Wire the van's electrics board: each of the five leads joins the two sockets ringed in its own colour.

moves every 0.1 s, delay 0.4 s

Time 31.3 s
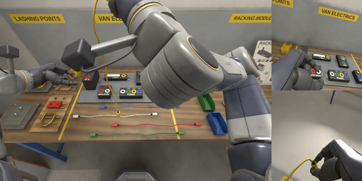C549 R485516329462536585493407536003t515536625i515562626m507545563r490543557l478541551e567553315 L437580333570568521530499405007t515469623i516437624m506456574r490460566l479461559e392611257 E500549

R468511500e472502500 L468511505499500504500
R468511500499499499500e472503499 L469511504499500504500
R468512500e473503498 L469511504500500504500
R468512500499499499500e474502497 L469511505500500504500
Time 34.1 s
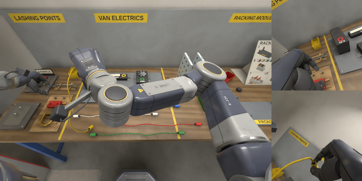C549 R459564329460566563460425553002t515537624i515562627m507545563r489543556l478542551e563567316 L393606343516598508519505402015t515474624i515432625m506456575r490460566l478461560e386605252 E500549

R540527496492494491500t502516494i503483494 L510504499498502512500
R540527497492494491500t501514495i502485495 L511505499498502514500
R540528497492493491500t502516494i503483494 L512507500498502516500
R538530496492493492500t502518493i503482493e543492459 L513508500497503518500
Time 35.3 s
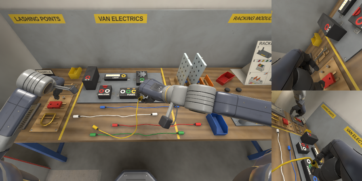C549 R509604324476593527425465555002t515537624i515562626m507545563r490543556l478542551e618564276 L404615343455589500505503400015t515474624i515432625m506456575r490460566l478461560e385602261 E500549

R510512498498498497500t501511497 L522522467e505511489
R505506498t501510497r500500501 L521522467e505512486
Ri501489497m500500501 L519519470
L514514477
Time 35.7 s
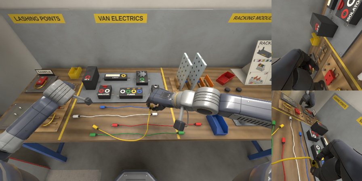C549 R519616323483597519419475553002t515536625i515562627m507545563r490543556l478542551e620557271 L409619339439579500502501400015t515474624i515432625m506456575r490460566l478461560e386602262 E500549

L509509485
L504504493
hold
hold
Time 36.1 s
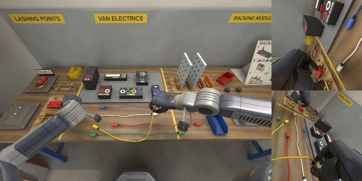C549 R522620323485597517417478552002t515536625i516562627m507545563r490543557l478542551e621555270 L419629325437578500501501400015t515474624i515432625m506456575r490460566l478461560e388608256 E500549

hold
hold
R499500499 L499500499500500501500
hold
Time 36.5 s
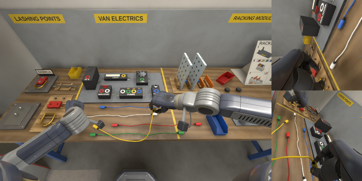C549 R522620323485597517417478552002t515536625i515562627m507545563r490543557l478542551e620555270 L420631322437578500501501400015t515474624i515432625m506456575r490460566l478461560e388608255 E500549

L499500499500500500500
hold
L500499499
L501499499
L504501498500502500500
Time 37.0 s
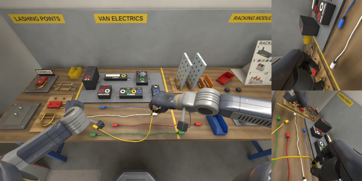C549 R522620323485597517417478552002t515536625i515562627m507545563r490543557l478542551e620556271 L420631322437577500501500400015t515474624i515432625m506456575r490460566l478461560e388608255 E500549

L509502497500505500500
L515504495500509500500
L521505493500512500500
L526506491500515500500
L529506491500518499500
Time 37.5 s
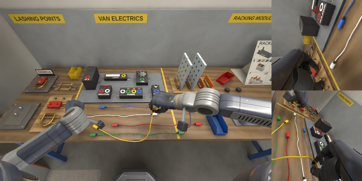C549 R522620323485597517417478552002t515536625i515562627m507545563r490543557l478542551e620556271 L421631322437578501499500400015t515474624i515432625m506456575r490460566l478461560e388608255 E500549

L529506491500519499500
L527506491500518500500
L523507492500516500500
L520507493499514499500
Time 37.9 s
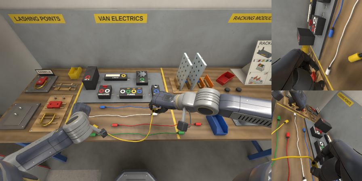C549 R522620323485597517417478552002t515536625i515562627m507545563r490543557l478542551e620556271 L431634320438577513479500402015t515474624i515432625m506456575r490460566l478461560e387606255 E500549

L514506495499510499500
L509504497500506500500
L504502498500503500500
hold
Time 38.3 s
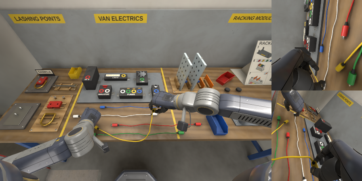C549 R522620323485597517417478552002t515536625i515562627m507545563r490543557l478542551e620556271 L442637317444578528455500411015t515474624i515432625m506456575r490460566l478461560e385603256 E500549

hold
L499503500
L499507500501500500500t501490498i501509498m500500499r500500499l501500499
L499512499t500498500i500502500m500500499l501500500
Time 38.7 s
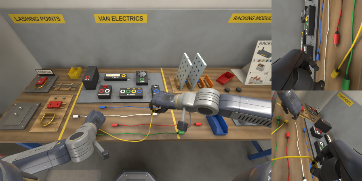C549 R522620323485597517417478552002t515536625i515562627m507545563r490543557l478542551e620556271 L446638316446578532448500415015t515474624i515432625m506456575r490460566l478461560e384602256 E500549

L500517499t501486497i502512497m500500498r500500498l500500499
L500520500t499503501i499497501m500500501r499500500l500500501
L500520499t499505501m500500501r500500501l500500501
L500517499l500500501
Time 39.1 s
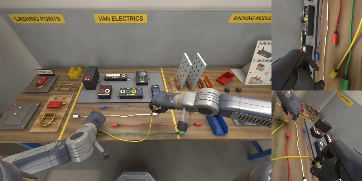C549 R522620323485597517417478552002t515536625i515562627m507545563r490543557l478542551e620556271 L446640316446578533448500415012t515472624i516434625m506456574r490460566l479461560e384602256 E500549

L500513499
L500509499l500500499
L500506499
hold
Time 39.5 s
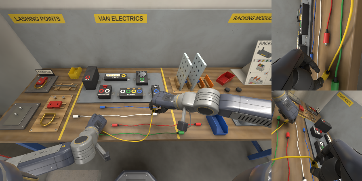C549 R522620323485597517417478552002t515536625i515562627m507545563r490543557l478542551e620556271 L446648316446578533448500415008t515469624i516436625m506456574r490460566l479461560e384602255 E500549

Lt501500500i500499500
hold
Lt502500501i500498501
Lt501496501i500502501
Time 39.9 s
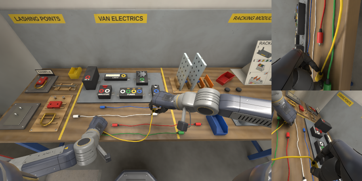C549 R522620323485597517417478552002t515536625i515562627m507545563r490543557l478542551e620556271 L446652317446578533448501415012t514473624i515435625m506456574r490460566l478461559e384603254 E500549

Lt501495500i500504500
Lt501493500i501506500
Lt501493500i501507500
Li501507500
Li501509499
Lt501493498i501510497m500500499r500500499
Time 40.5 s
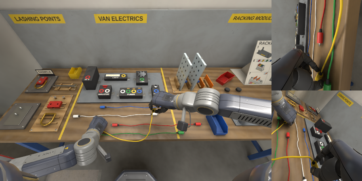C549 R522620323485597517417478552002t515536625i515562627m507545563r490543557l478542551e620556271 L446652317447578534448501415009t514470625i515436626m506456574r490460566l478461559e384603255 E500549

L498504499499500500500t502487495i503516494m500500497r500500497l501499498
L498503498t503481493i504521492
R499499500499501501500 L498499498499499498500m500500497r500500497l501500497
R498499501499503502500 L499494498499498496500t502483494m500500497r500500497l500500498
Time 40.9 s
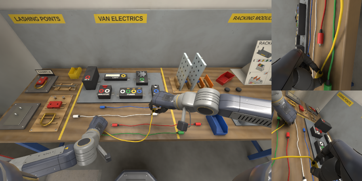C549 R522620323485597517417478552002t515536625i515562627m507545563r490543557l478542551e620556271 L446652317447578534448501415004t514466625i515438627m506456574r490460566l478461559e384603254 E500549

R498499503498506504500 L501485500499496493500m500500497r500500497l500500498
R498499504498508506500 L503477501500495490500t501487496i501515495m500500497r500500497l500500498
R499499506497510507500 L504473503500494487500t501492498i501511497m500500497r500500497l500499498
R499499506496512508500 L504473506500493485500m500500497l500499498
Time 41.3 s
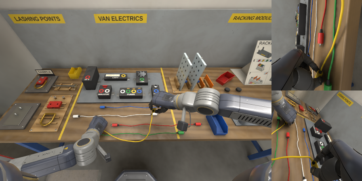C549 R521620323484597516418478553002t515536625i515562627m507545563r490543557l478542551e620557271 L446652317448579533448502414002t515464624i516439626m506456571r490460563l479460557e384602253 E500549

R498499507496513509500 L503476510500492484500t501491497m500500497r500499498l500499498
R497499506496513509500 L502479512501491484500t501490497i501510497l500499498
R498498506496514509500 L503480513501491483500
R498498506496514509500 L503481513501492483500m500499499r499499499
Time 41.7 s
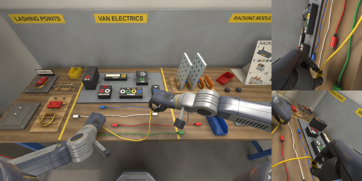C549 R520620326477596515428473564002t515536625i515562627m507545563r490543557l478542551e621567268 L448642318459587529456509411003t515465625i516440626m506456567r491460559l479460554e384603250 E500549

R498499506496513509500 L502482513501492483500
R498499506496513509500 L502483514501492483500e506507501
R497500507496513509500 L503484516501492483500e508507505
R497499508496513509500 L503485518500492483500
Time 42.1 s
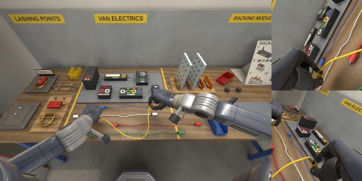C549 R519619329467593514447469579002t515536625i515562627m507545563r490543557l478542551e620583264 L450633323479594525472519406003t515466625i516440626m507456564r491459558l478458552e386607247 E500549

R496499509496514509500 L504488521500492483500
R495499510496514509500 L506490523501492483500
R495499512496513509500 L507491525501491484500
R495499513496513509500 L507493527501491484500
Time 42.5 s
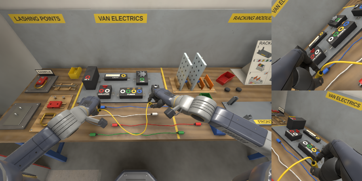C549 R518619332458589516465468588002t515536625i515562627m507545563r490543557l478542551e616593262 L452627329498597525487524404003t515466625i516440626m507455564r490459557l478458552e388609247 E500549

R495499513496513509500 L507494528501492483500
R494499513496513509500 L507493528501492483500t502489497r500499499e512507515
R494499513497514509500 L507493527501491483500e511505516
R494499512497514509500 L508494527501491483500t502490497
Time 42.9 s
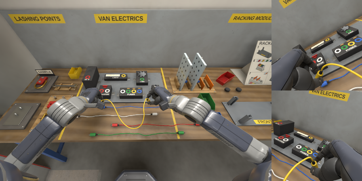C549 R516618337449584519488471595002t515536625i515562627m507545563r490543557l478542551e608607260 L455622339519595526506525403003t515466625i516440626m507455564r490459557l478458552e394615252 E500549

R495499512496512508500e480513508 L507495530501492485500r500499500
R495500514496511507500e483508511 L506497533501494487500t501489497
R495500516498509506500e485505512 L505499539501495489500
R495501517499507505500 L504501544501495491500t502487496i502512496m500500499
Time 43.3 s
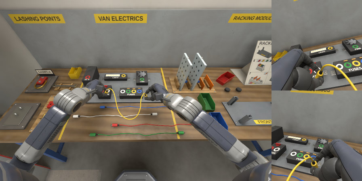C549 R513618343443578526511477597002t515536625i515562627m507545563r490543557l478542551e598617262 L459619352539587530524521405003t515466625i516440626m507455564r490458556l478458551e399618258 E500549

R496501517499505504500 L504503549500496493500t502485495i502514495
R496501518499504503500 L503504551501497495500t502484494i502516494r500500499e506483536
R496502518499504502500 L503505552501498496500t502482494i502517494
R495504517499504502500 L502506550501498496500t502481493i503519493l500500499
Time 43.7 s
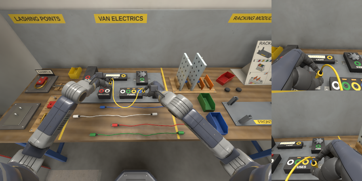C549 R511618350439573531529484594002t515536625i515562627m507545563r490543557l478542551e590622265 L462618367553578534537516408003t515466625i516440626m507455564r490457557l478458551e404618267 E500549

R495509515499504503500 L504510543501497495500
R494513513499505504500 L505515534501496493500
R494517509498506505500 L506519522501495493500e515499512
R494518505498506504500 L505520513501496493500
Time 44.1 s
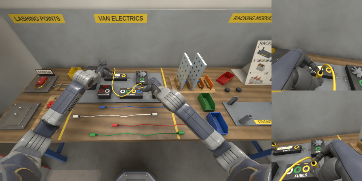C549 R508619359438570534537488592002t515536625i515562627m507545563r490543557l478542551e585621272 L464620392559572537542511410003t515465624i515440626m507455563r490457556l478458551e408610286 E500549

R495515502499505503500e492505498 L504516506501497495500
R496510501500504502500 L503511502500498496500t502487496i502514495
R498505500 Lt502491498i502509497
L500501499500499500500
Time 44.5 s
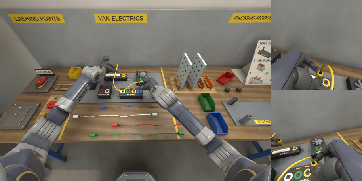C549 R506625365436567537545493589002t515536625i515562627m507545563r490543557l478542551e580624272 L467627406564566540548507413003t515465624i515440626m507455563r490457556l478458551e415609291 E500549

Lt502490497l501500501
Lt501489497i501509497r500500501
hold
hold
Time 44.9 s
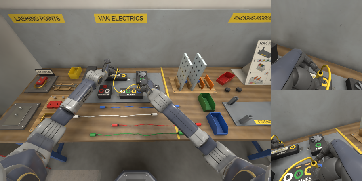C549 R504629366437566540549495587002t515536625i515562627m507545563r490543557l478542551e578625272 L468631407566562542550504414003t515466625i516440626m507455563r490457556l478458551e416610291 E500549

R501499499
R501498500
R501498500500500501500
hold
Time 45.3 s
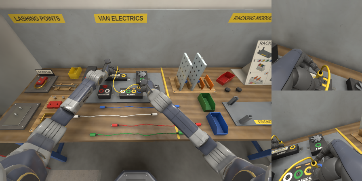C549 R504629366437566540549494587002t515536625i515562627m507545563r490543557l478542551e578625272 L468631407566562542551505414003t515466625i516440626m507455563r490457557l479458551e417611291 E500549

hold
hold
R498501500499500500500 L502500500
R496502501 L505501502
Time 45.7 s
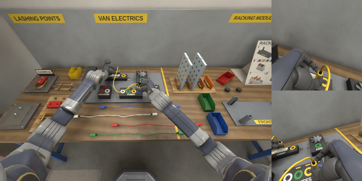C549 R505629366436566540549495587002t515536625i515562627m507545563r490543557l478542551e579625272 L468631407566562542551505414003t515466625i516440626m507455563r490457557l479458552e417611291 E500549

R493503503499500499500 L508502504499500501500
R490504505498500499500 L511504505498500501500
R488505507498500499500 L513505506498500501500
R488506507498500499500 L513507506498500501500
R491506505 L510506505498500501500
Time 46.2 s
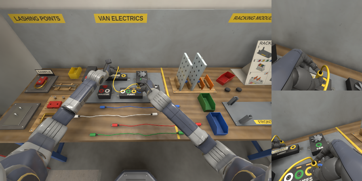C549 R503630367436566539549496587002t515536625i515562627m507545563r490543557l478542551e578624273 L469632408566563542551504414003t515466625i516440626m507455563r490457557l479458552e417610292 E500549

R494506503499500499500 L507506503
R497506501 L504505500
R498506499 L502506499
R500505499 L500505499
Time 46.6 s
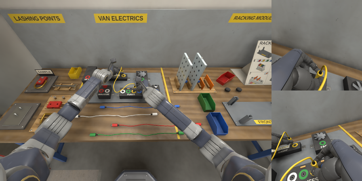C549 R498632370437569537549498587002t515536625i515562627m507545563r490543557l478542551e576622278 L475635411565565540551502414003t515466625i516440626m507455563r490457557l479458552e421608295 E500549

R500504499 L500504499
R500504498i501488496 L500502499
R500504498t501512496i502486496 L501502498
R500503499t501514495i502485495m500500499r500500499
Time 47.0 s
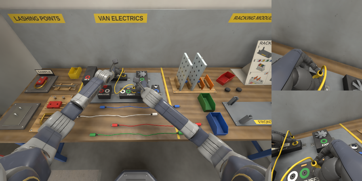C549 R497635370438569537549498587002t515536625i515562627m507545563r490543557l478542551e574622279 L476638412564566539551502414003t515466625i516440626m507455563r490457557l479458552e424608297 E500549

Rt502516494i503483494 Lt501488496i501512496
Rt502517494i503482494 L500501499t502487496i502513496
Rt502519493i503481493 Lt502485495i503515495r500499499
L500501499t502483494i503517494l500500499
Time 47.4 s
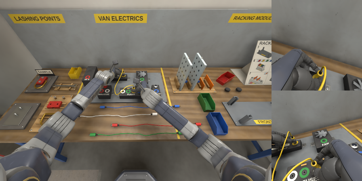C549 R497636371438569537549498587002t515536625i515562626m507545563r490543557l478542551e574623279 L476639412565565540551502414003t515465625i516440626m507455563r490457557l479458552e424608297 E500549

R500503499t502520492i503479492 L500501499499500501500t502479492i503520492
R500505499t502521492e502497502 L500503500498500501500t502479492i503522492
R500508499498500499500i504478492e501498502 L501506500497500501500t502479492
R500511499e499499501 L501508500497499501500
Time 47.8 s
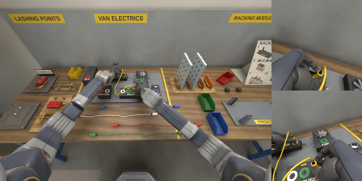C549 R497636371438569537549498587002t515536624i516561626m507545563r490543556l478542551e574623279 L476639412565565540551502414003t515465625i517440626m507455563r490457556l479458551e424609297 E500549

R499512499498500499500 L500509500497499501500
R500511499 L499508500497500501500
hold
hold
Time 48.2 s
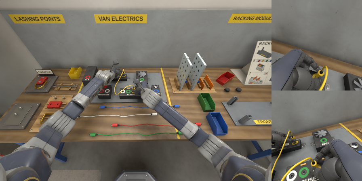C549 R497637371438569536549498587002t517537624i518561626m507545563r490543556l478542551e574623280 L476640413564567538551500414002t516465624i519440626m507455563r490457556l478458551e425608299 E500549

hold
R499509500
R499510500497500499500t501526488i502473488 L499509500499500500500t503474489i501527488
R499511500t501528488i502472488 L499511500500500499500t503473488i501528487
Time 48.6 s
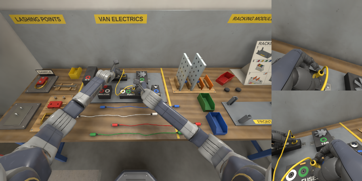C549 R497638371438569537549498587002t517537624i518561626m507545563r490543556l478542551e574623280 L476640413564568537551499414002t516465624i520440626m507455563r490457556l478458551e425607300 E500549

R500513500496500500500i503471487 L499512499500500498500
R499513499 L499514498499500498500
R500512498497500500500 L499514497499500498500
hold
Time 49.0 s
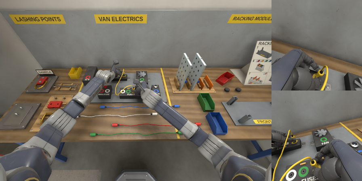C549 R497638372438570536549498587001t518537624i517561626m507545563r490543556l478542551e574622281 L476641413564567537551499414002t517464624i518440626m507455563r490457556l478458551e425607300 E500549

hold
R499511499
hold
hold
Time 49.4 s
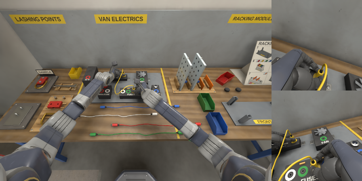C549 R498639372437569535549500587001t518537624i516561626m507545562r490543556l478542551e574623280 L476642413567564539551499414001t518464624i517440626m507455563r490457556l478458551e425608298 E500549

L501510498500499503500
L502511497503500504500
L501511497502500503500
Lt500474489
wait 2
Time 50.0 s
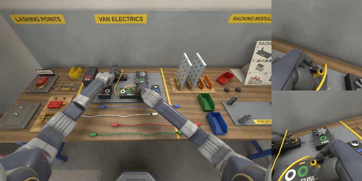C548 R497639372437569535548500587001t518537624i516561626m507545562r490543556l478542551e574622281 L476642413565564541551503414001t518464624i517440626m507455563r490457556l478458551e425610298 E500549

R500504499t500514495i502484495 L501503499t499486496i501515495
R500498499t501500500i500499500 L501497499t501500500i500501500e496496503
R500497499t500499500i500501500 L501496499t500501500i500499500
R500498498499500500500t500498500i499503500 Lt501502500i500497500
Rt500498499i499504499 Lt501502499i500496499
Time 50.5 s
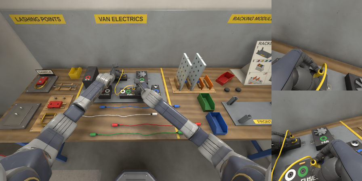C548 R497639372437569535548500587001t518537624i516561626m507545562r490543556l478542551e574622281 L476642413565564542551505414001t518464624i517440626m507455563r490457556l478458551e425610297 E500549

R500498498t500493499i500506499m500499503r500499502l500500501 L500497498t500507499i500493499m500501503r500501502l500501501
R502497497t499493500i500504499m500498504r500498505l501497503 L497497497t498506500i499496500m500501507r500500504l500502505
R506496496500500499500t498495500i499501500m500498507r500499504l501498503 L495496495500501501500i499498500m500502507r500501504l500501504
R510493494499500498500i499499500m500499507r500497504l501498505 L491492492499501502500i499501500m500500506r500503504l501502504
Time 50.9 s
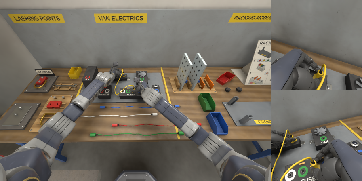C549 R498638371438571533549502587005t518534625i516564627m507545563r490543556l478542551e575622280 L476641412564565541551503414006t517467625i517437627m507455563r490457556l478458551e424609296 E500549

R513489492499499496500t498498500i499500500m499500506r500498504 L488489488499501504500t499502500i499500499m500500504r500503504l501501504
R517485490499498494500m499501504l501500504e513493503 L485485481498502506500r500501505l501501504
R518483489498497491500r500500502e515489506 L483481474497503509500t499501500m500500502
R519481489497496488500t500499500r500500502e514485511 L482478468497503512500r500500502
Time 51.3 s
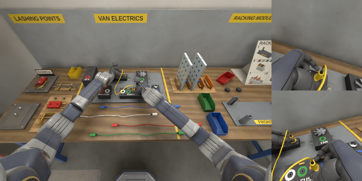C549 R499637370438571533549502587013t516528624i515568626m507543569r490542560l478540554e576622279 L474639411564566540550504414013t516473624i516432626m507457570r490458560l478460555e422609295 E500549

R518481488496496486500l500500501e513482514 L483478463496504515500
R518481488496495485500m500500501r500501501e512480517 L483478459495505516500
R518480489496495484500 L483476458495505516500
R518481489496495484500 L485478458495505517500
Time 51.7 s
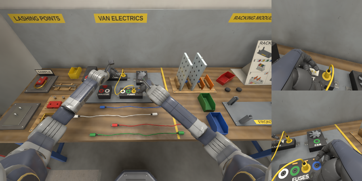C549 R506631366444577530547500588015t515526624i515569626m506543573r490540564l479539559e580619280 L468634404559572537548506412015t516475624i515432625m507457573r490460565l479461559e416610291 E500549

R518483489496495484500 L486480460495505517500e481486496
R519488490496495484500 L488485465494505517500e483483500
R519493490496495484500 L491491470494505517500e488483503
R520498491496495484500 L495497476494505517500
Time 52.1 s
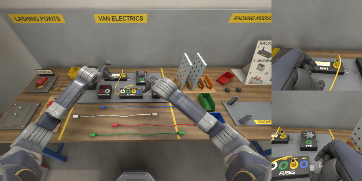C549 R515622360463590521539495592016t515525624i515569626m506543574r490540566l479539559e586609288 L459623385540587528540511409015t515475624i515432625m507457574r490460566l479461559e404608284 E500549

R520502492496495484500 L497501480495505517500
R520504492496495484500 L499503482495505517500
R520505492496496484500e508486504 L499505483495505517500
R520505492496496484500 L499505483495505517500
